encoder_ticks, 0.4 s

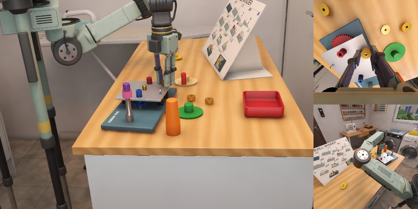R joints -6 112 78 103 65 96 -137, 520 -357 80, -1 0 -100, 59 -81 -1, 26. Torso joints 593. Base. Camera 253 -1434 473, 20 90 -40, 97 -24 -6
1985,3325,2935,3220,2789,3141,487,26,593,0,0,2048

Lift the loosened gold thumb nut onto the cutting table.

1982,3339,2942,3218,2781,3132,360,18,593,0,0,2048
